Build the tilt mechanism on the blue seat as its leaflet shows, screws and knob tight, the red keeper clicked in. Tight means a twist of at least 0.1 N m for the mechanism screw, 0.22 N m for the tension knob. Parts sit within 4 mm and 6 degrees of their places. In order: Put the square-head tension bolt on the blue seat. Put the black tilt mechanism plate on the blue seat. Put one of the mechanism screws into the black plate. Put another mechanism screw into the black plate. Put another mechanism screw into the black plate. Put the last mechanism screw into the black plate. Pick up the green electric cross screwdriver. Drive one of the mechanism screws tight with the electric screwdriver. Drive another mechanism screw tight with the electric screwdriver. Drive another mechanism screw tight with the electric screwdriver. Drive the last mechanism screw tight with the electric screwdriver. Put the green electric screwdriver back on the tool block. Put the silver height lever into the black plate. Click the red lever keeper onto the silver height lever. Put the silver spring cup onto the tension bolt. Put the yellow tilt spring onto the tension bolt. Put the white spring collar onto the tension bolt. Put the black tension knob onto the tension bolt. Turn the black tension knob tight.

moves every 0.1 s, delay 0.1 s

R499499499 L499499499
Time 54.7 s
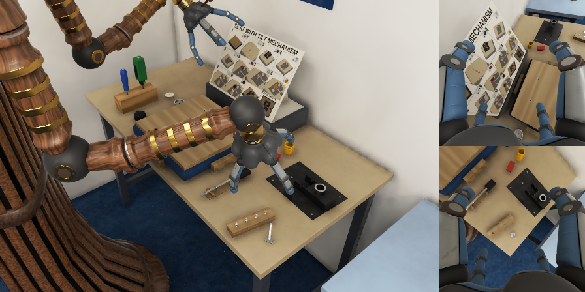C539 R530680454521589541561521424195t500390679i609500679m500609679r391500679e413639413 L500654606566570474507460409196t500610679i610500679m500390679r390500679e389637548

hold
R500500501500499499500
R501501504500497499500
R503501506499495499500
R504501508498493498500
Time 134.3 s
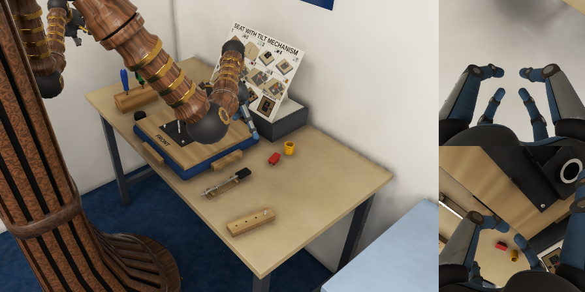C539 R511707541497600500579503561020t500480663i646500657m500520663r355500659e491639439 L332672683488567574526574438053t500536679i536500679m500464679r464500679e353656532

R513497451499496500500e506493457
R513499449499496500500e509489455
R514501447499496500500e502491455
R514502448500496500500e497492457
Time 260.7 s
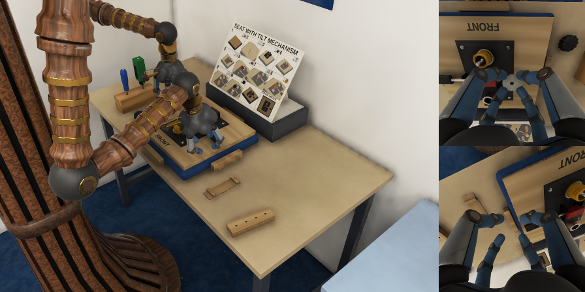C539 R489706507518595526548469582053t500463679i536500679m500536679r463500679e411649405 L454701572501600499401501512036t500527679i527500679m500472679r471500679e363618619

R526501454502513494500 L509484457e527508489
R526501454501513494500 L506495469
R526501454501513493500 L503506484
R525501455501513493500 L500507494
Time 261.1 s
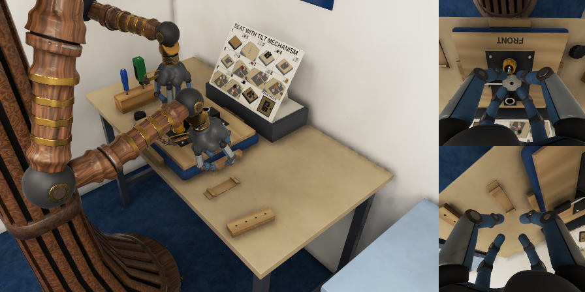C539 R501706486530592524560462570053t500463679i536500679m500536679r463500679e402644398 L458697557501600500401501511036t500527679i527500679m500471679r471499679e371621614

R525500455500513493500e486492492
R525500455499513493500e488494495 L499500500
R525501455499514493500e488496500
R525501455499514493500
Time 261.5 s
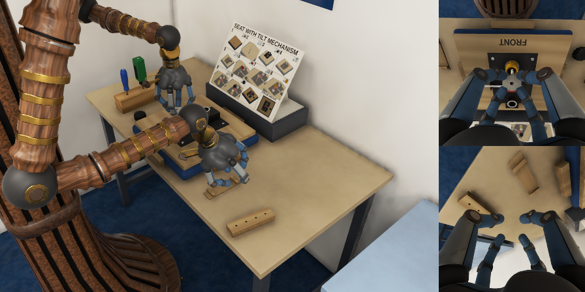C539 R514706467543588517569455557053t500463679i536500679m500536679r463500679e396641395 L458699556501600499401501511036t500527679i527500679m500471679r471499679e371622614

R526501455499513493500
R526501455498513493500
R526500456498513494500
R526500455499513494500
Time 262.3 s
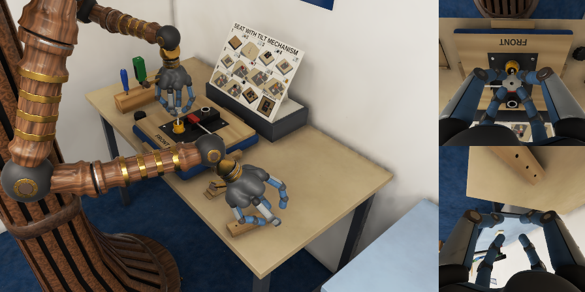C539 R538707426561579494577443530053t500463679i536500679m500536679r463500679e396644404 L458699556501600499401501511036t500527679i527500679m500471679r471499679e371621614

R526501455499511494500
R526501455499511495500
R526500456500511495500
R527500456500510495500
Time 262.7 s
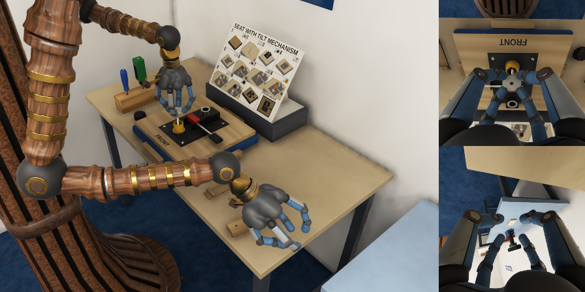C539 R551708406565574483576437517053t500463679i536500679m500536679r463500679e402648410 L458699556501600499401501511036t500527679i527500679m500471679r471499679e371622614

R527500456499509495500
R526500457499509495500
R524500459499509495500
R520500467500507496500
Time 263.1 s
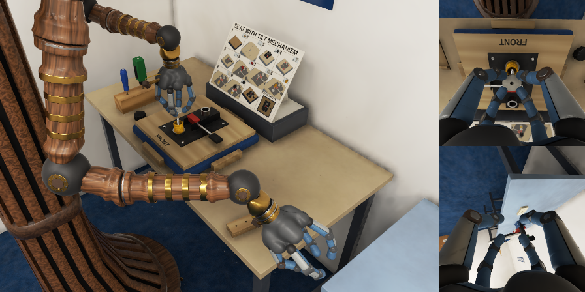C539 R563708387567569474573432507053t500463679i536500679m500536679r463500679e414652417 L458699556501600499401501511036t500527679i527500679m500471679r471499679e371622614

R514500476500505497500
R507499488
hold
hold
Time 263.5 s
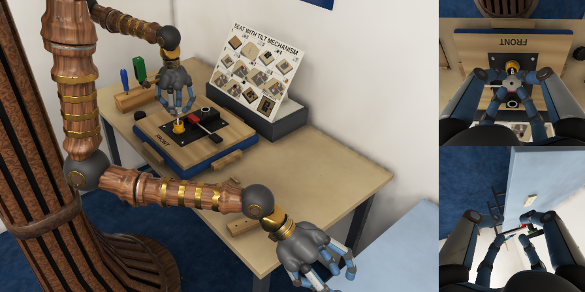C539 R569708378568567470571430502053t500463679i536500679m500536679r463500679e419654421 L458699556501600499401501511036t500527679i527500679m500471679r471499679e371622614

hold
hold
hold
hold
R500499501 L498500500
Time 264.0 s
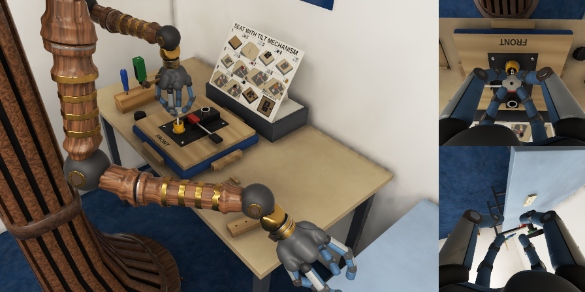C539 R568708378568567470571430503053t500463679i536500679m500536679r463500679e419654421 L458699556501600499401501511036t500527679i527500679m500471679r471499679e371622614

hold
hold
hold
L499506501
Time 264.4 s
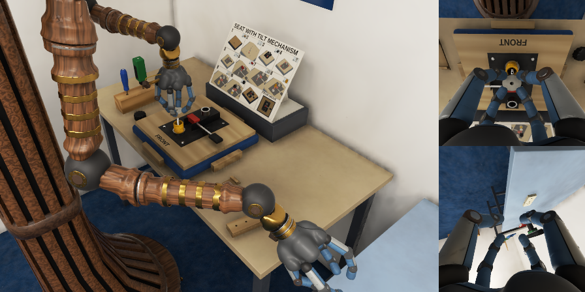C539 R569708378568567470571430503053t500463679i536500679m500536679r463500679e419654421 L458699556501600499401501511036t500527679i527500679m500471679r471499679e371622614

L499512501500500501500
L498514501
L498513500
L498511500
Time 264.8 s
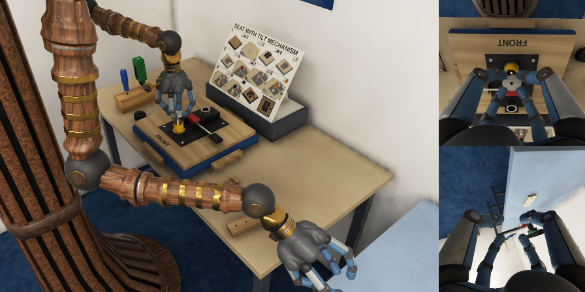C539 R569708378568567470571430503053t500463679i536500679m500536679r463500679e419654421 L458705556500600499401500512036t500527679i527500679m500471679r471499679e371623613

L499509500
L499509499
L499510499
L499507500
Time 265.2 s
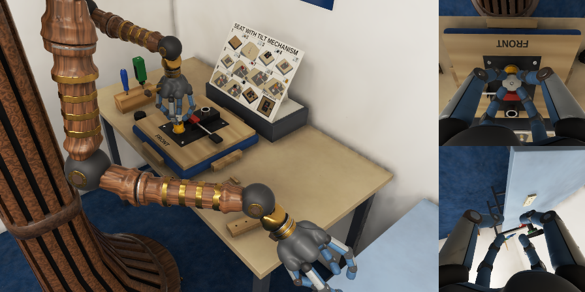C539 R569708378568567470571430503053t500463679i536500679m500536679r463500679e419654421 L458709556500600499401500511036t500527679i527500679m500471679r471499679e370624612

hold
hold
hold
L499502500499500500500
L499504500
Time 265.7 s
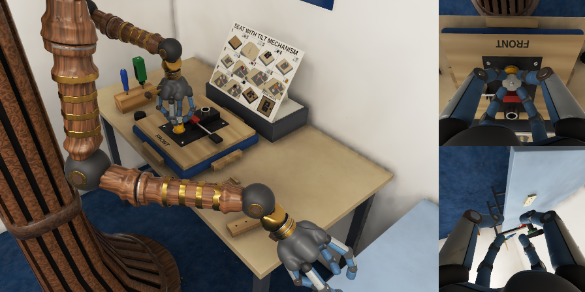C539 R569708378568567470571430503053t500463679i536500679m500536679r463500679e419654421 L458710556500600499401500511036t500527679i527500679m500471679r471499679e370624611

L499505500
L499505500
L499503500
hold
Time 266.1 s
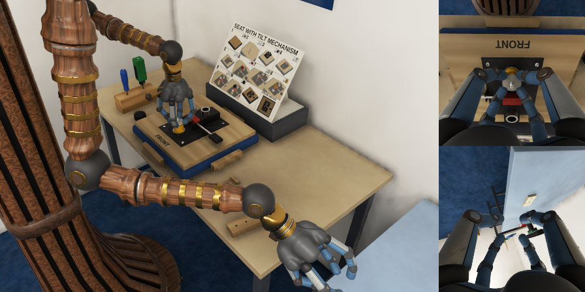C539 R569708378568567470571430503053t500463679i536500679m500536679r463500679e419654421 L458712556500600498401500511036t500527679i527500679m500471679r471499679e370625611

hold
Lt500495498i494500498m500506498r506501498
Lt500498499i498500499m500502499r502500499
Lt500501500i501500500m500499500r499500500
Lt500502500i501500500m500499500r499500500
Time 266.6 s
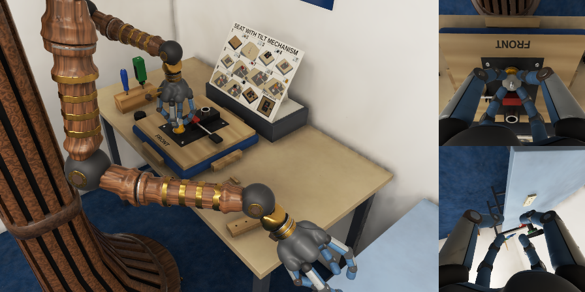C539 R569708378568567470571430503053t500463679i536500679m500536679r463500679e419654421 L458712556500600498401500511039t500529679i529500679m500470679r470499679e370625611

Lt500502500i502500500m500498500r498500500
Lt500502500i502500500m500498500r498500500
Lt500506500i506500500m500495500r495500500
Lt500511500i510500500m500490500r490500500
Lt500512500i513500500m500488500r488500500
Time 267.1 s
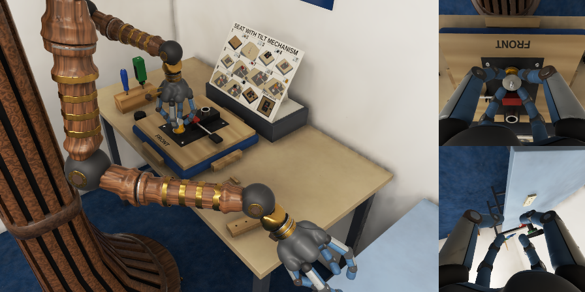C539 R569708378568567470571430503053t500463679i536500679m500536679r463500679e419654421 L458712556500600498401500511051t500535679i534500679m500465679r465499679e370625611

hold
hold
hold
hold
Lm500500499
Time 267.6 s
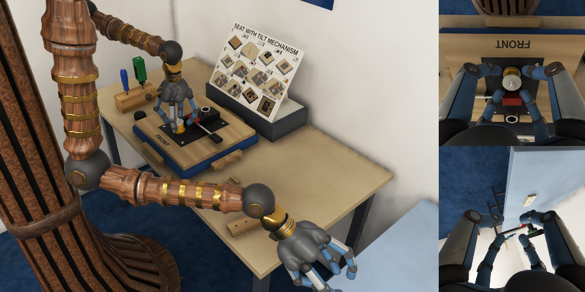C539 R569708378568567470571430503053t500463679i536500679m500536679r463500679e419654421 L458712556500600498401500511068t500543679i544500679m500456679r456499679e370625611

L499498500
L499490500
L498481500
L494475504500499501500
L489476510500498501500
